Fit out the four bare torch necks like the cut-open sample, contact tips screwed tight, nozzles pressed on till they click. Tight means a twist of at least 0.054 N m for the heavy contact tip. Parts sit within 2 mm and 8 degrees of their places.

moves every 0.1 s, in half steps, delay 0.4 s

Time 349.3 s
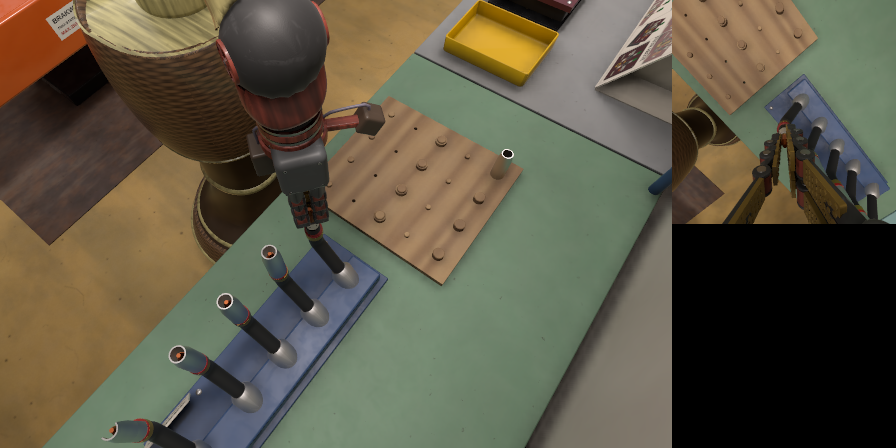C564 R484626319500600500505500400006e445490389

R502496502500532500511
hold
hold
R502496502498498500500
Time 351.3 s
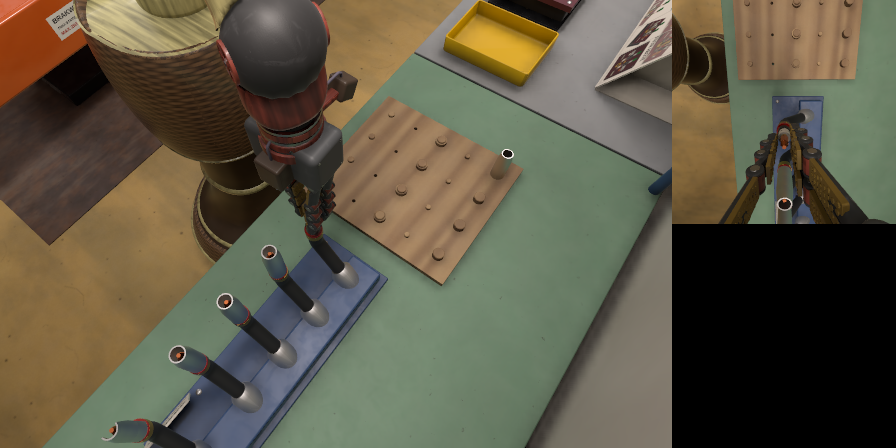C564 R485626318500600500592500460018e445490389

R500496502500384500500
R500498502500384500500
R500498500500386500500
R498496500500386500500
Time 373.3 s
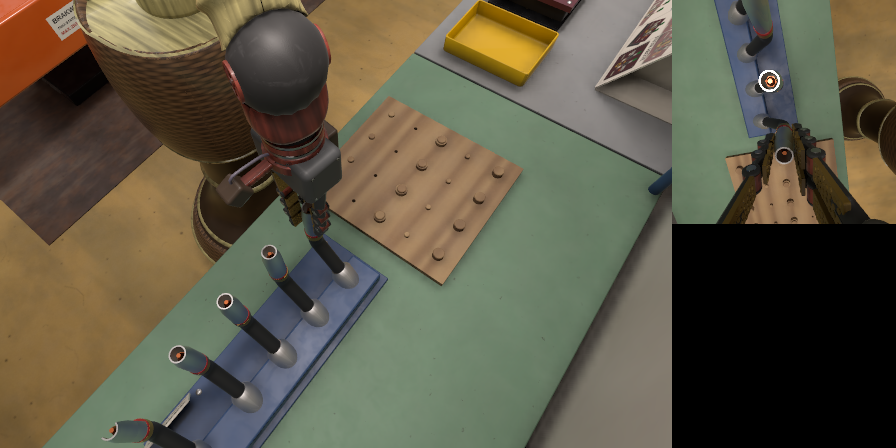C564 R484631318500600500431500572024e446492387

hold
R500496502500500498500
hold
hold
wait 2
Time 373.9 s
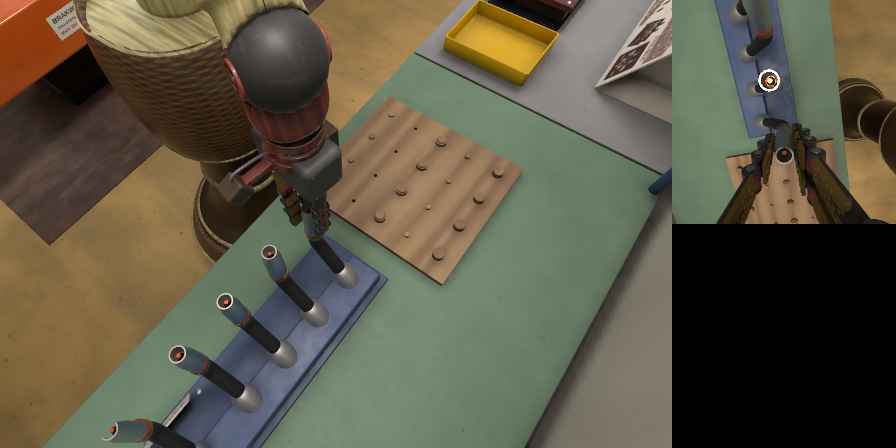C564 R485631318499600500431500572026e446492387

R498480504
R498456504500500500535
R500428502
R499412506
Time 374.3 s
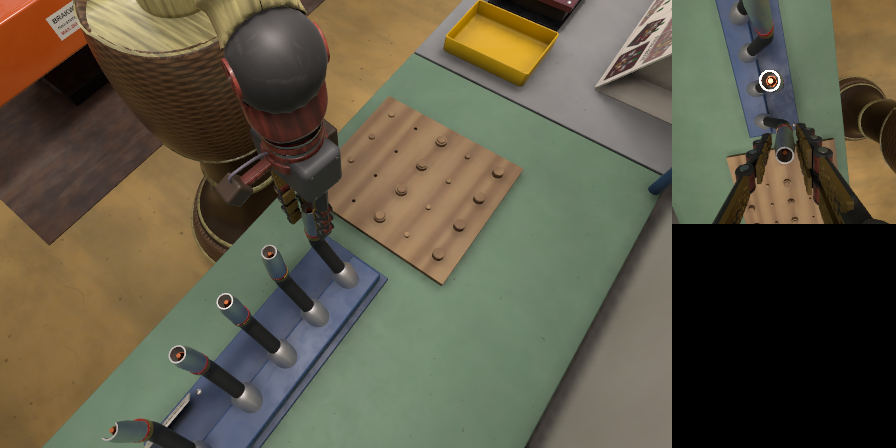C564 R485631318500600500431500572035e446492387

R492404517
R483406530
R481408536
R481414536
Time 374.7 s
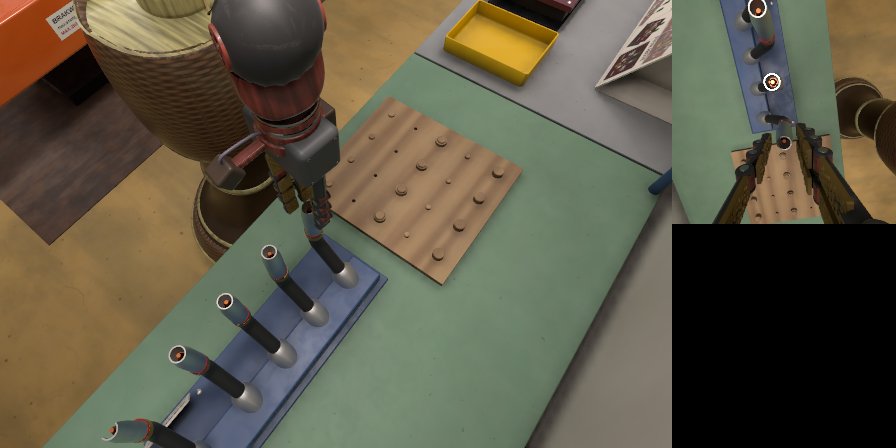C564 R485621318500600500431501572035e444489391

R487432527
R490454517
R495478509
hold
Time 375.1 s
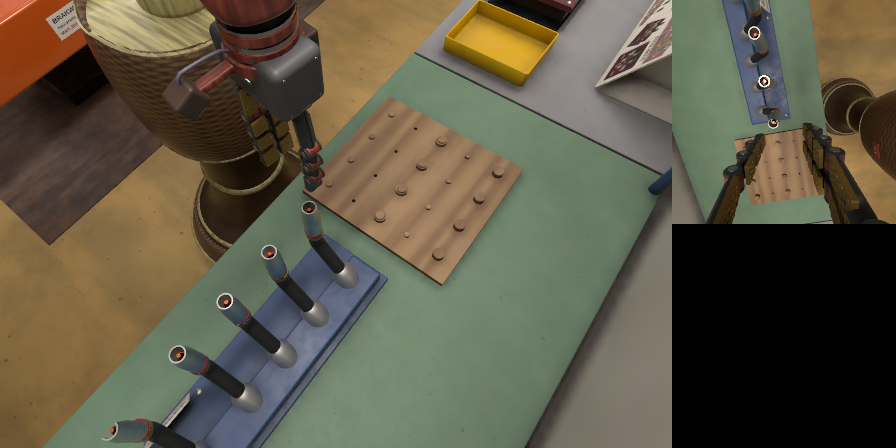C564 R481601324501600499431501572058e438481403

hold
hold
hold
hold
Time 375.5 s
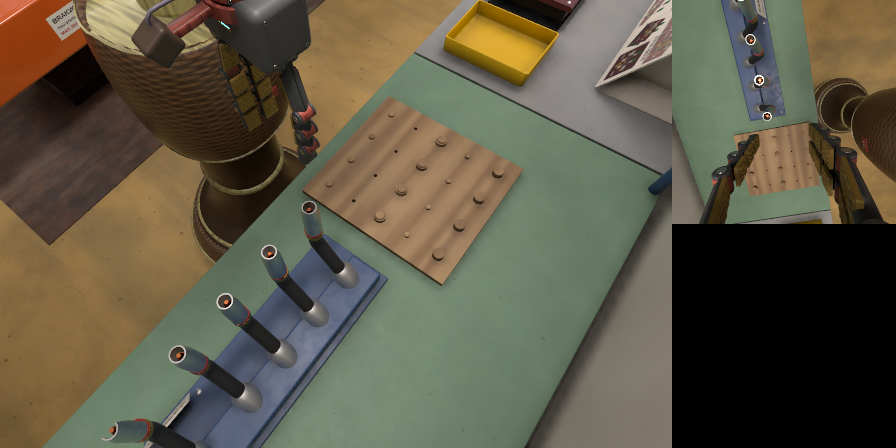C564 R480593327500600499431501572070e434478410

hold
hold
hold
hold
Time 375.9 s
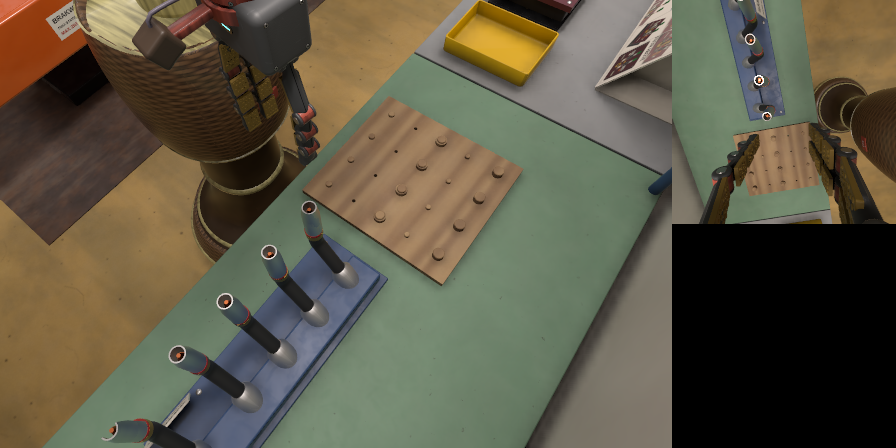C564 R480593327500600500431500572070e434478410

hold
hold
hold
hold
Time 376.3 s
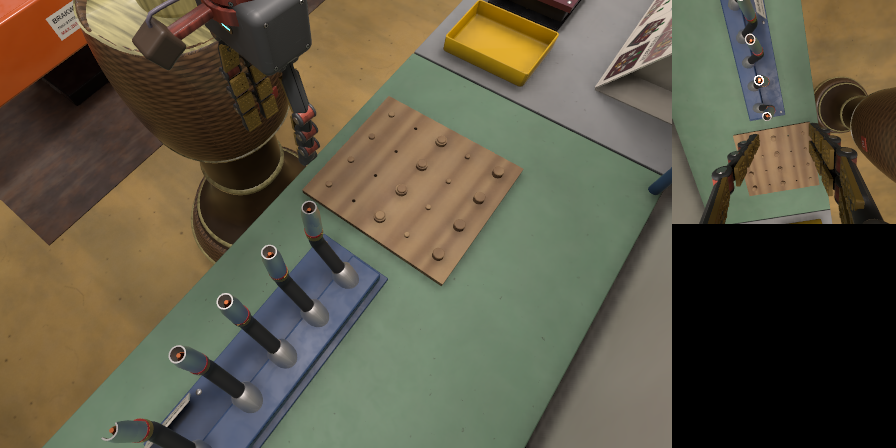C564 R480593327500600500431500572070e434478409

hold
hold
hold
hold
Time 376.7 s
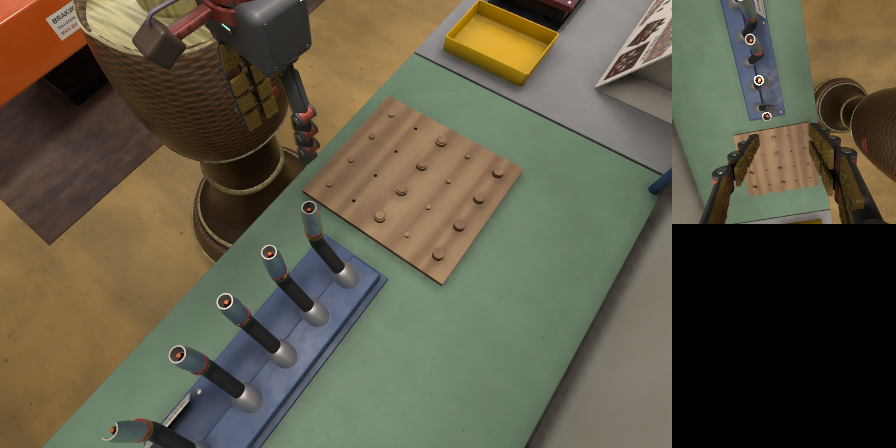C564 R480593327500600500431500572070e434478410

done
